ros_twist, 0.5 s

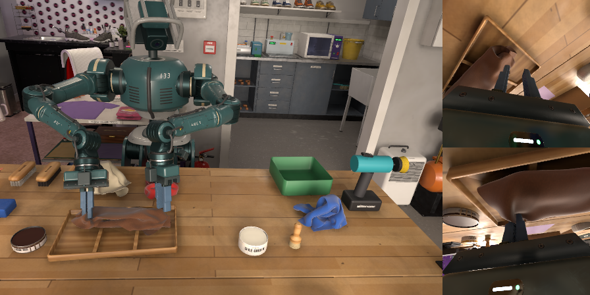R 658 -88 58, 58 11 -81, -20 98 -1, 3. L 641 120 83, 29 5 -95, 76 59 27, 28. Base. Camera 1351 229 604, -90 5 -43, 3 100 6

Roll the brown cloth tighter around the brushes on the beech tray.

right_twist: {linear: {x: 0.000, y: 0.000, z: 0.000}, angular: {x: 0.00, y: 0.00, z: 0.00}}
right_gripper: {position: 0.000}
left_twist: {linear: {x: 0.025, y: -0.018, z: -0.012}, angular: {x: -0.21, y: -0.04, z: 0.65}}
left_gripper: {position: 0.031}
cmd_vel: {linear: {x: 0.000, y: 0.000}, angular: {z: 0.000}}
